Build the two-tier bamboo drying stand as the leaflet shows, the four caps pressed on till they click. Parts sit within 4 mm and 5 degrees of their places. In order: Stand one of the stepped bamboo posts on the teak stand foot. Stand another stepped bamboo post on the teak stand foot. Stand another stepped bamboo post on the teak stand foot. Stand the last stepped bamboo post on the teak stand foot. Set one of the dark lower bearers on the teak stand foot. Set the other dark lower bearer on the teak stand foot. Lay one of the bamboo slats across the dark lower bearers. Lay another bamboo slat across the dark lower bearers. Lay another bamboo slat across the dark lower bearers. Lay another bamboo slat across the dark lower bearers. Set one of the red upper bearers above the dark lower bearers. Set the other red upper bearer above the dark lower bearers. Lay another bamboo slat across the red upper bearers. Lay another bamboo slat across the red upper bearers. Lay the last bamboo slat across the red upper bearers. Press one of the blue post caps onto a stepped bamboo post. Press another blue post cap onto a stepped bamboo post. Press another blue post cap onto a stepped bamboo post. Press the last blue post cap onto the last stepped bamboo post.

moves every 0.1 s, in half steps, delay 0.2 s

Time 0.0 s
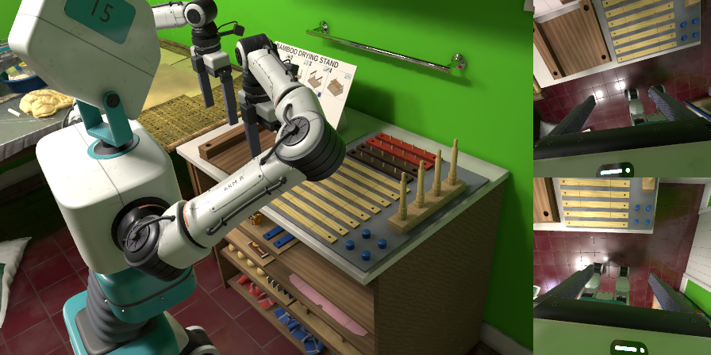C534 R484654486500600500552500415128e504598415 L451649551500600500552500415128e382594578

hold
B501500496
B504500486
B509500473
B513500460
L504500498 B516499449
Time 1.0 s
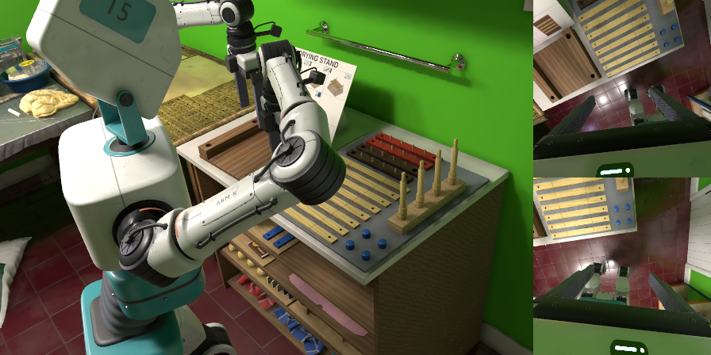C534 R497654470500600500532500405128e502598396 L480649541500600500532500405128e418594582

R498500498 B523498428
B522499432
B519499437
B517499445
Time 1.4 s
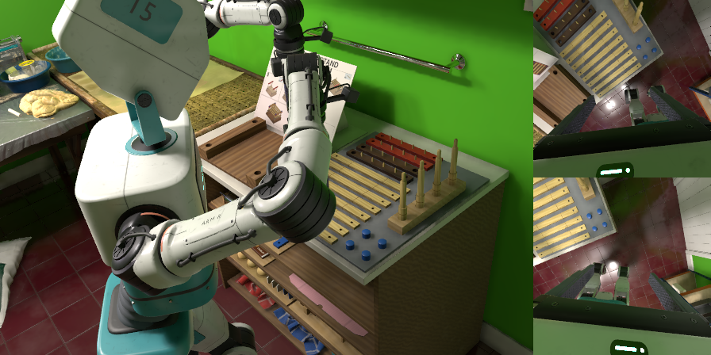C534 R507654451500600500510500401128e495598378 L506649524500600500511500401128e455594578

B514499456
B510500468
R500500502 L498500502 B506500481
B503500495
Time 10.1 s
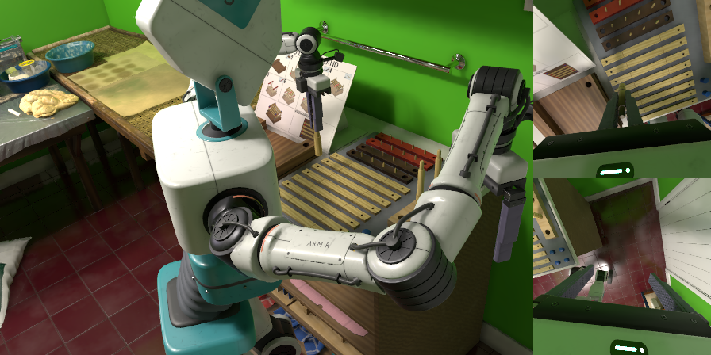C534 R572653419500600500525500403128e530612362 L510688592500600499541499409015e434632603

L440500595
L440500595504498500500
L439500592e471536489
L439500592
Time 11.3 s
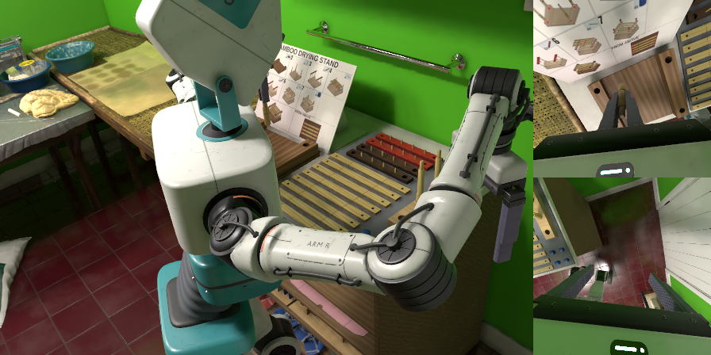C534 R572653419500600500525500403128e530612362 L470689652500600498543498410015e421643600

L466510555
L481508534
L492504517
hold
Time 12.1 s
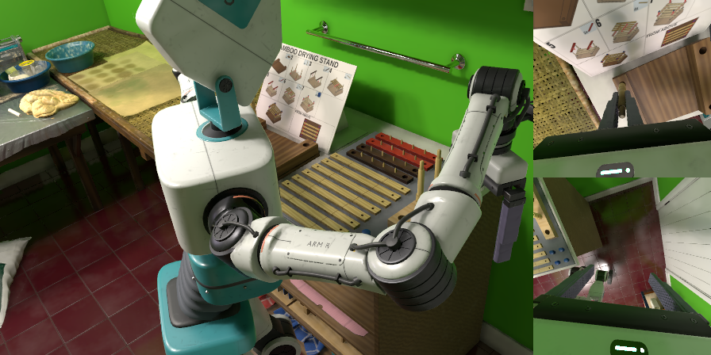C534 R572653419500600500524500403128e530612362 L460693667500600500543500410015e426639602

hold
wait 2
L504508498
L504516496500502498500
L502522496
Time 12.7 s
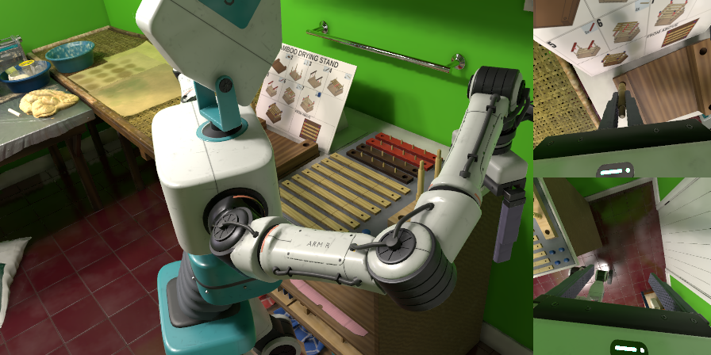C534 R572653419500600500525500403128e530612362 L461693667500600500543500410015e426639602

L500526498
L500536500
L500544500e496512496
L500534500e498510500
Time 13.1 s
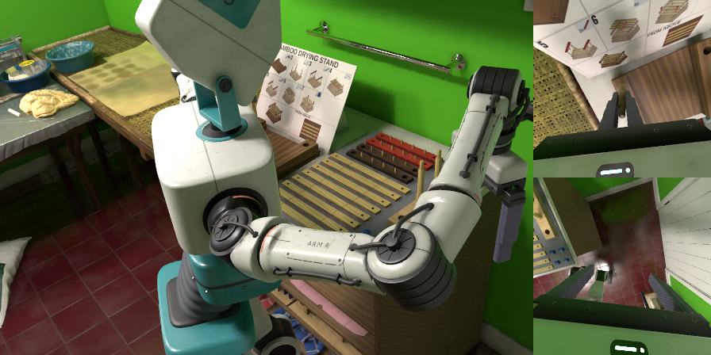C534 R572653419500600500525500403128e530612362 L461699667500600500543500410015e424640602

L502522500e498504500
Le500500500
hold
L500504500
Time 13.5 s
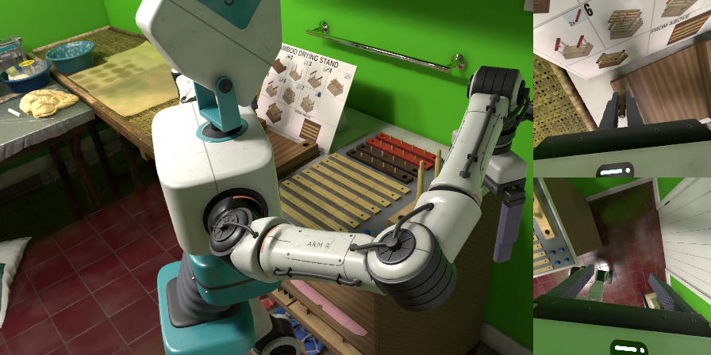C534 R572653419500600500525500403128e530612362 L461704667500600500543500410015e424641601

hold
L500504500500500500525
hold
hold
hold
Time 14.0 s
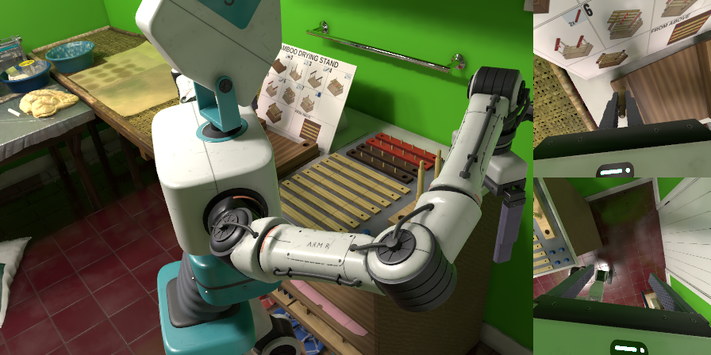C534 R572653419500600500525500403128e530612362 L461704667500600500543500410015e424641601

hold
hold
hold
L500500500
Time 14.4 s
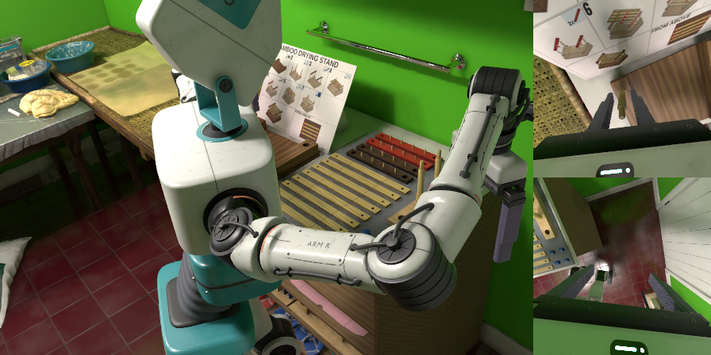C534 R572653419500600500524500403128e530612362 L461705667500600500543500410040e424642601

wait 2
L500486500
L500472500
L504460502
L512454505
L527448511
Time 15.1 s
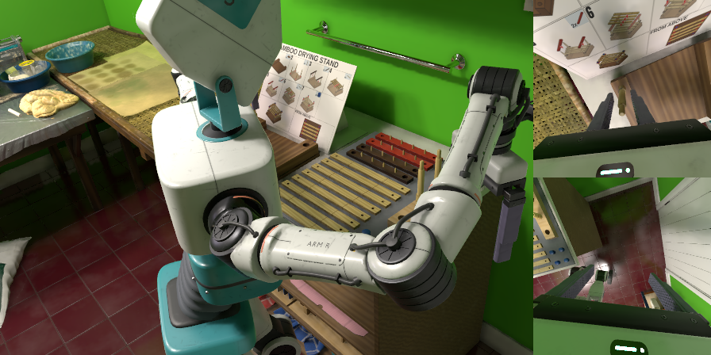C534 R572653419500600500525500403128e530612362 L461701667500600500543500410040e425641602

L545446513
L559450496
L567458472500500500497
L570470445
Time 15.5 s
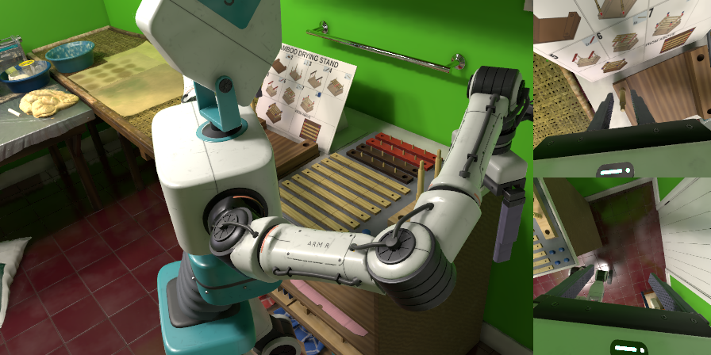C534 R572653419500600500525500403128e530612362 L468689669500600500543500410040e434633603

L572480425
L569488414498502500500
L565492410
L563496408
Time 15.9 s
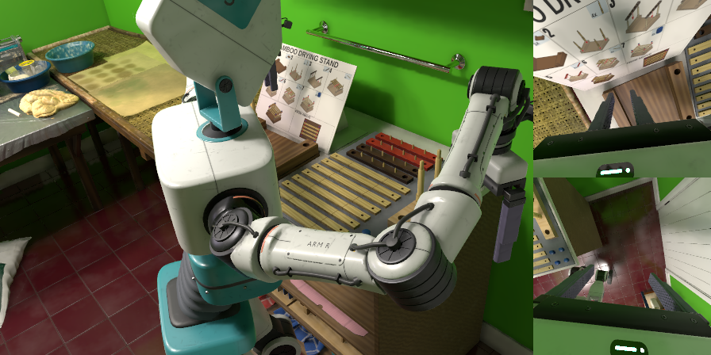C534 R572653419500600500525500403128e530612362 L484683656500600501542501409037e432634603

L563498408
L563498408
L566496406e520482500
L566496406e526474501
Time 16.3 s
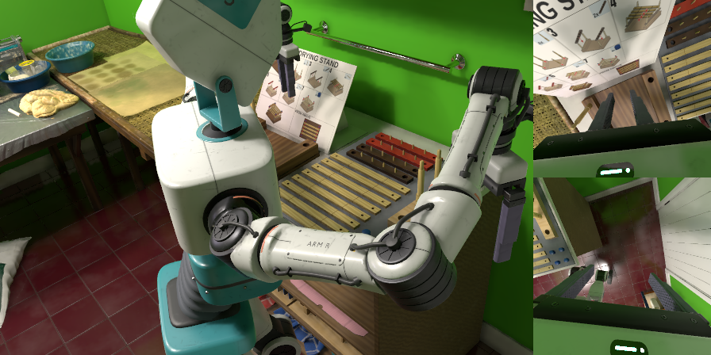C534 R572653419500600500525500403128e530612362 L498682636500600501542501409037e433634603

L563496408e534474501
L563498408e538474500
L565498408498502500500e549466497
L565498408e553462493
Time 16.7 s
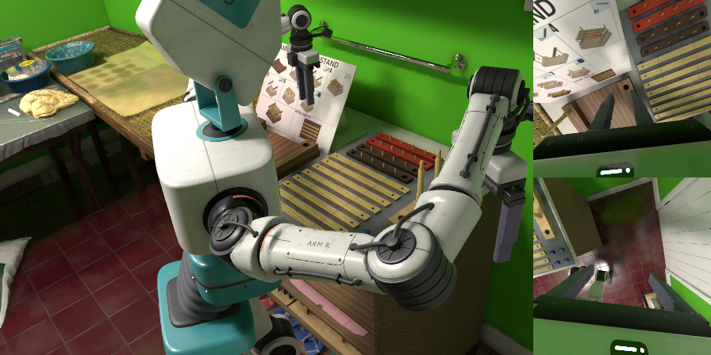C534 R572653419500600500524500403128e530612362 L512681616500600501542501409037e441628603

L565496408
L563496408
L563498408
L565498408498502498500
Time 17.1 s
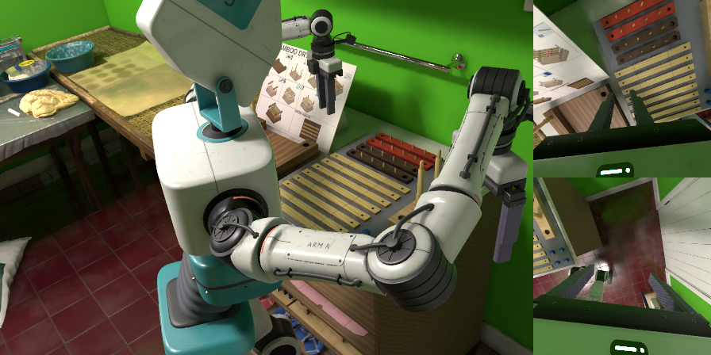C534 R572653419500600500525500403128e530612363 L526680595499600501541501409037e454620601

L565496408e571468473
L563496410e574468467
L563496410e576476461
L565498410e577482455
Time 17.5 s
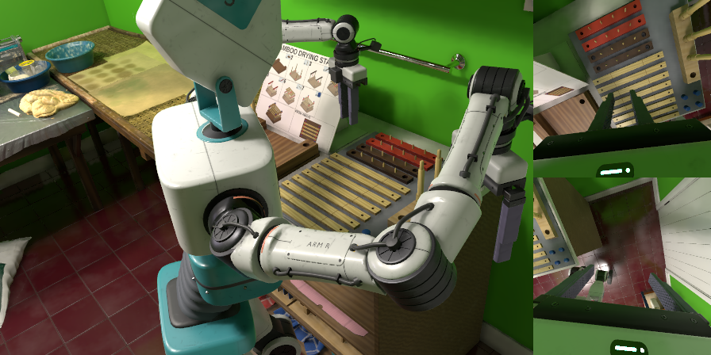C534 R572653419500600500525500403128e530612362 L540680575500600501540501409037e471613595

L565496410e575484449
L563496410e576486443
L563498410e572490439
L565500410498502498500e571496433
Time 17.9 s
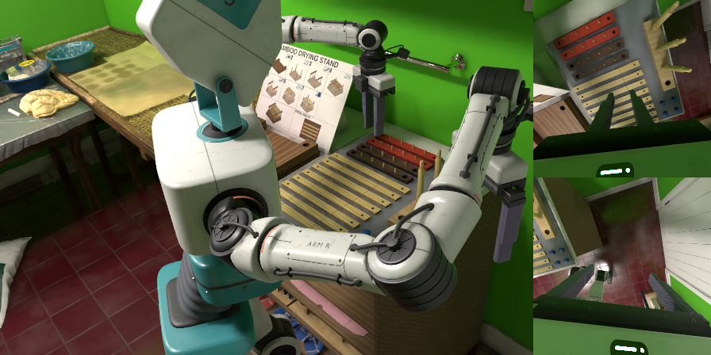C534 R572653419500600500524500403128e530612363 L555679555500600501540501409037e488609583

L565502412e567500428
L559506415
L551510427
L537512449
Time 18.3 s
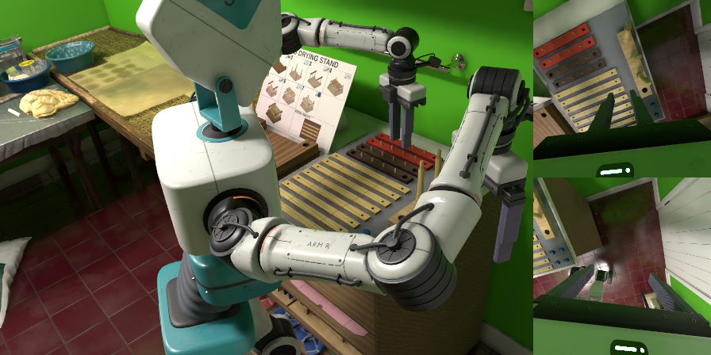C534 R572653419500600500525500403128e530612362 L569679535500600500540500408037e503609567

L523510470
L511506487
hold
L500500502500500500500
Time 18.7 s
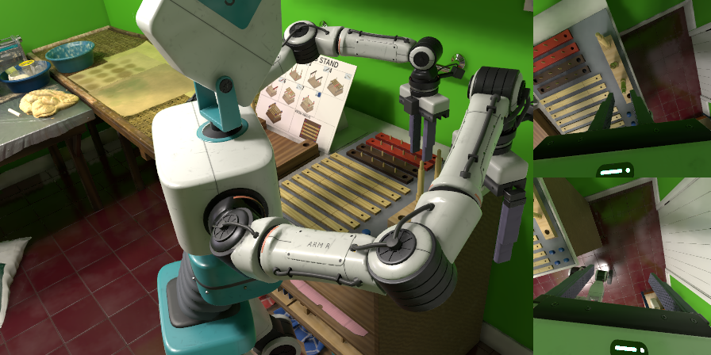C534 R572653419500600500525500403128e530612362 L576682525500600500540500408037e509612560

hold
hold
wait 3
L500510500500502500497
L500526500
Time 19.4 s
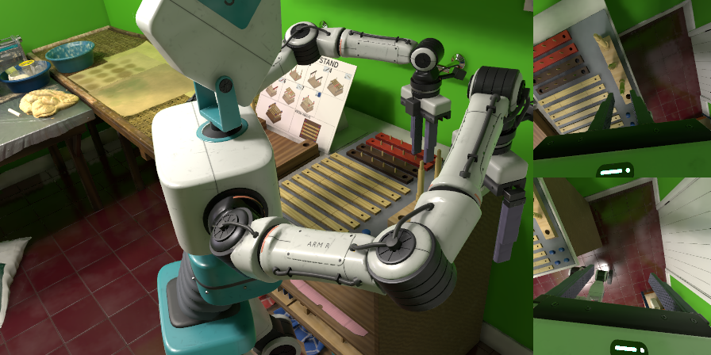C534 R572653419500600500525500403128e530612362 L576682525500600500540500408037e509612560

L500550500
L500568500e508524503
L500576500e508526503
L500574498
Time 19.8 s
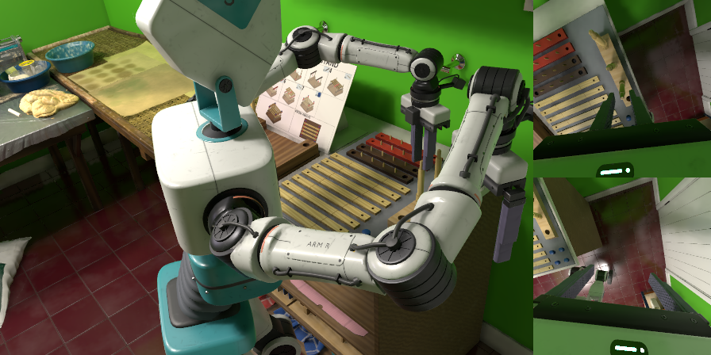C534 R572653419500600500525500403128e530612362 L576692525500600500539500408034e510616561

L500556500
L500534500
L500514500
L500504500
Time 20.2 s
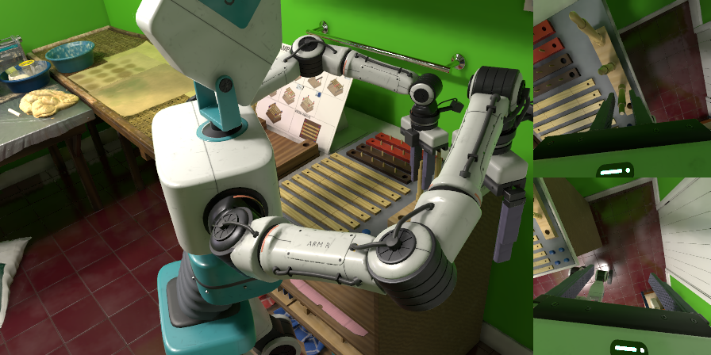C534 R572653419500600500525500403128e530612362 L576704525500600500539500408034e512621561

hold
L500500500500500500466
hold
hold
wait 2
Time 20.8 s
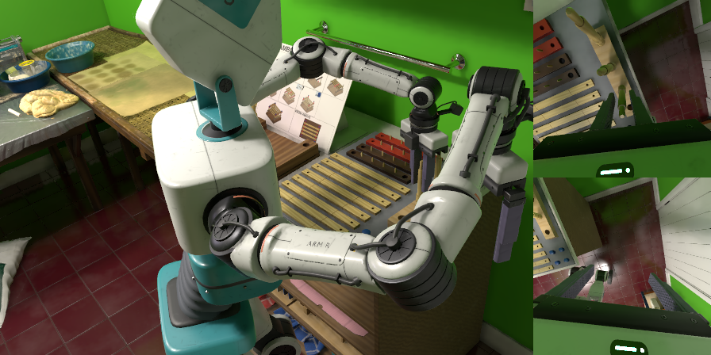C534 R572653419500600500524500403128e530612362 L576705525500600500539500408033e512622561

hold
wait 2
L500486500
L500472500
L500460500
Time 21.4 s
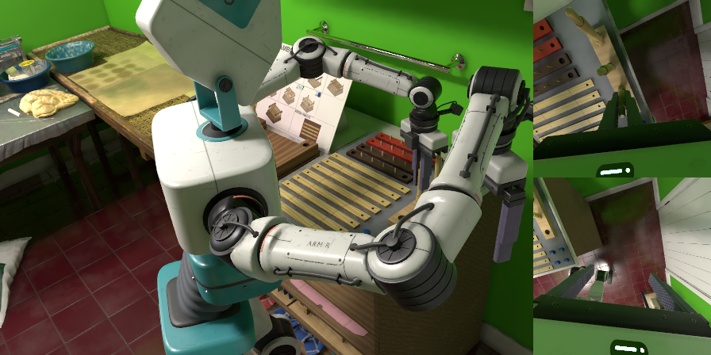C534 R572653419500600500525500403128e530612362 L576705525500600500539500408015e511621561

L498452502
L487448509e485470511
L472450519e473466525
L446464537e457468550
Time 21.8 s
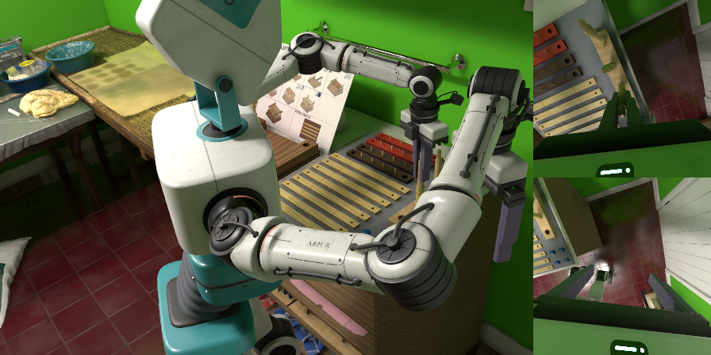C534 R572653419500600500525500403128e530612362 L575695525500600500539500408015e509616562

L424476553
L413486562500498502500
L409494563
L407500563e417496570
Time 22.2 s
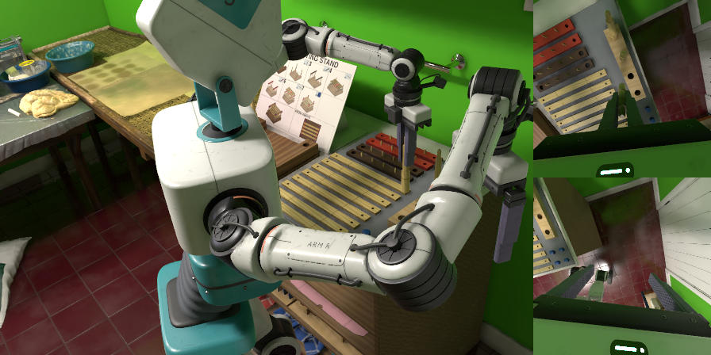C534 R572653419500600500525500403128e530612362 L562688534501600500539500408015e497611577

L407500563e411498564
L407500563
L407502565
L407502565500498502500
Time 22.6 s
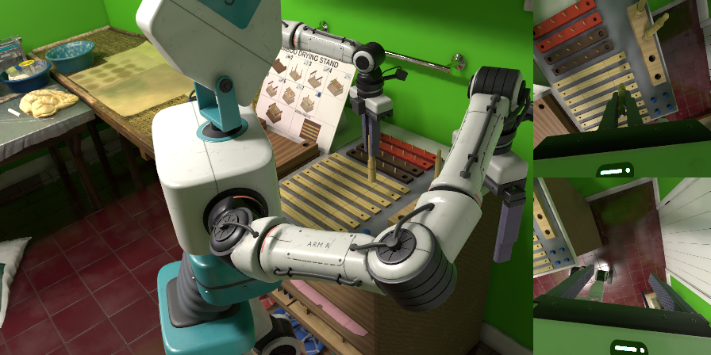C534 R572653419500600500525500403128e530612362 L542687548501600500540500408015e477611591

L407502565
L407502565
L407502565
L407502565
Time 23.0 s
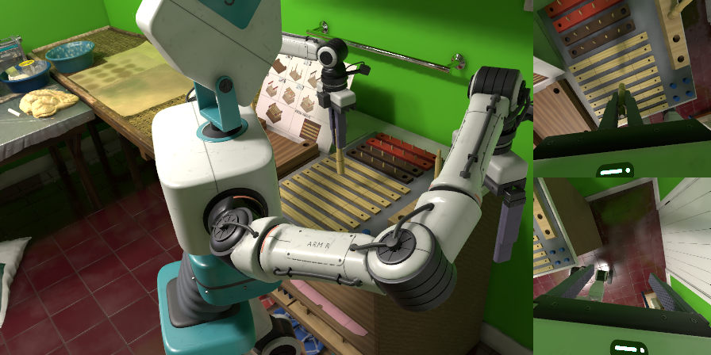C534 R572653419500600500525500403128e530612362 L522687562501600499540499408015e453620601

L407500565502498502500
L409500567
L407502567
L407502565
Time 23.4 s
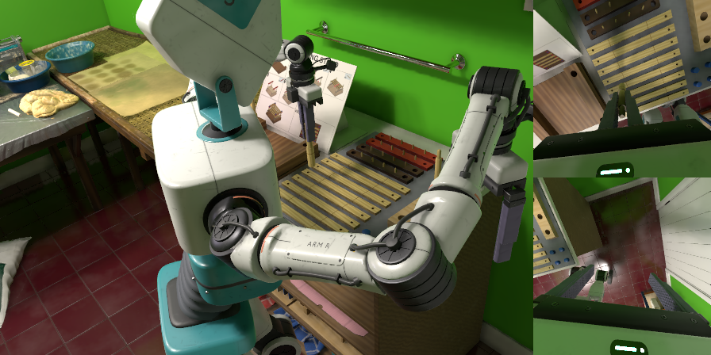C534 R572653419500600500525500403128e530612362 L502687576501600499541499409015e429637603

L407502565
L407502565e422548460
L407502567502498504500e418522456
L405502567e420506452
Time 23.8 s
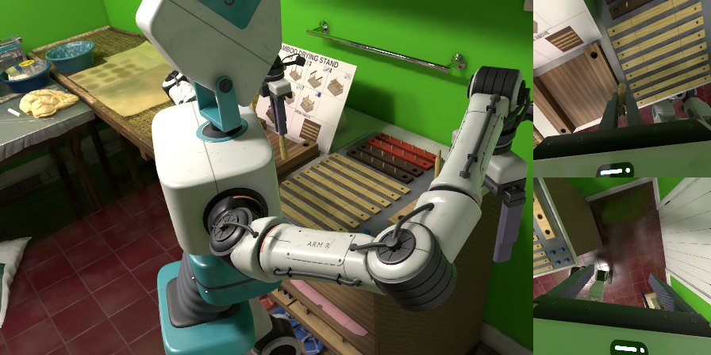C534 R572653419500600500524500403128e530612362 L482688590502600499541499409015e410652595

L405502567e425492450
L407502567e429478451
L407500567e434460451
L407500567e442452452
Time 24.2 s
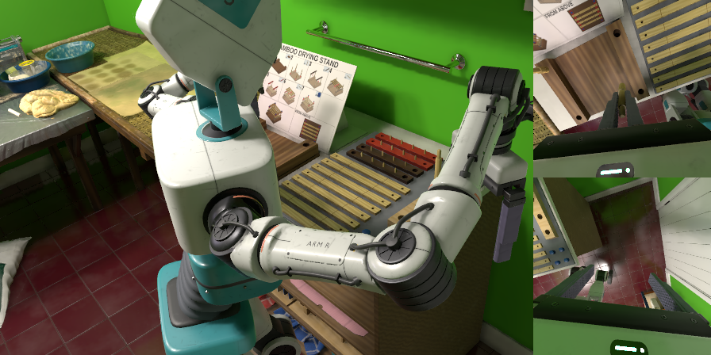C534 R572653419500600500524500403128e530612362 L462688604501600499542499409015e394651584

L407502565502498500500e450446453
L407504565e460438458
L407504565e475450467
L413508562e484472478
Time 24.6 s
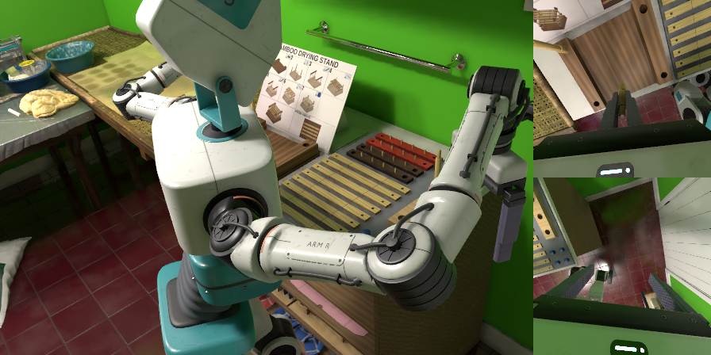C534 R572654419500600500524500403128e530612362 L441689618501600499542499409015e383639574

L424514555e491496489
L446516539502498502500
L468514523
L485506511
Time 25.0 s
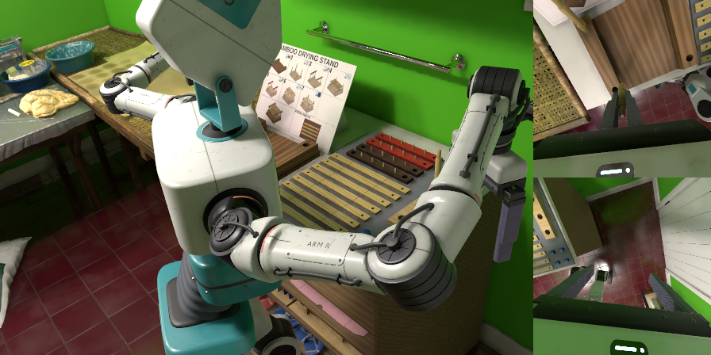C534 R572653419500600500525500403128e530611362 L424691631501600499543499410015e380637571

hold
hold
hold
hold
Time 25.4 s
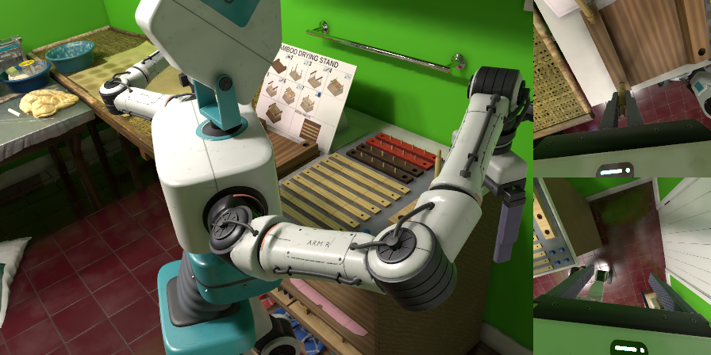C534 R572653419500600500524500403128e530612362 L421692633500600500543500410015e380637571

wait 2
L500508500
L500516500500500498500
L500522500
L500528500
L500536500
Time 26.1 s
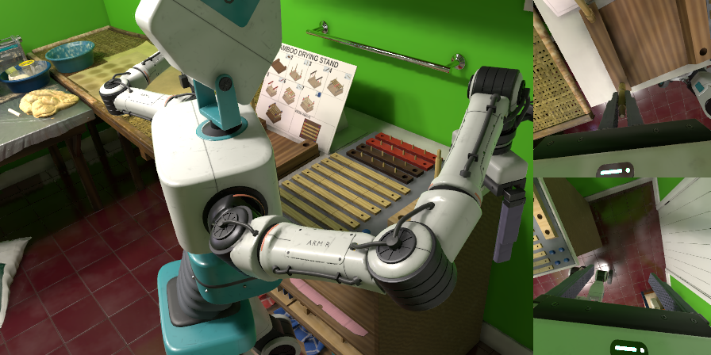C534 R572653419500600500525500403128e530612362 L421695633500600500543500410015e380637570

L500540500
L500534500
L500522500
L500510500
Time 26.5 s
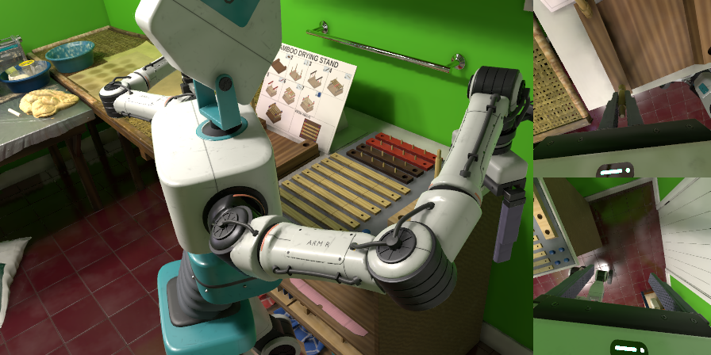C534 R572653419500600500525500403128e530612362 L421703633500600500543500410015e380639570

hold
L500506500
hold
L500506500498500500525
hold
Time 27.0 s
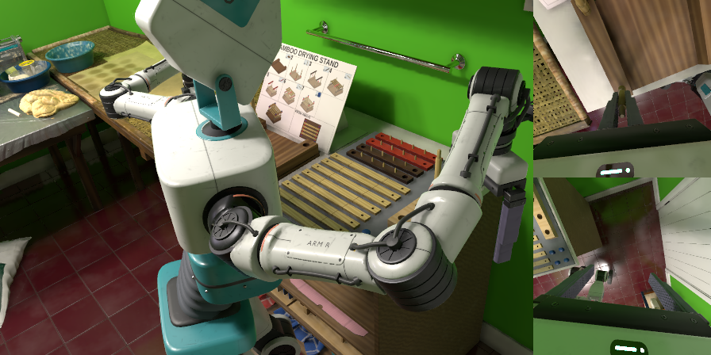C534 R572654419500600500525500403128e530612362 L421704633500600500543500410015e380639570

hold
hold
hold
hold
